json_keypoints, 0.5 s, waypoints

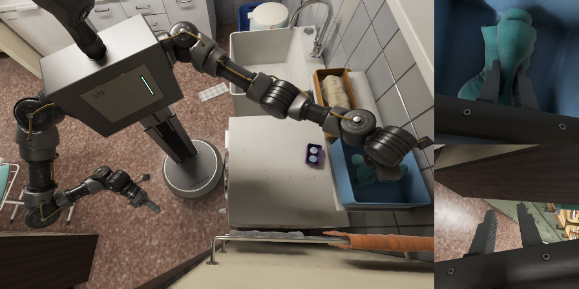R 420 -165 143, 75 32 -58, 53 23 81, 28. L 725 595 376, 21 37 -91, 87 -49 0, 17. Base. Camera 679 126 1042, -40 9 -91, 47 87 -12
{"right": {"points": [330.9, -203.4, 212.5, 407.6, -170.0, 123.1, 433.2, -159.0, 162.0]}, "left": {"points": [700.5, 551.0, 484.5, 741.2, 586.4, 375.8, 708.9, 604.4, 375.8]}, "base": [0.0, 0.0, 0.000]}

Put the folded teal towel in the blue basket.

{"right": {"points": [330.9, -203.6, 212.5, 407.5, -170.3, 123.1, 433.1, -159.2, 162.1]}, "left": {"points": [701.1, 555.1, 457.2, 739.5, 589.4, 347.5, 709.3, 605.9, 347.5]}}
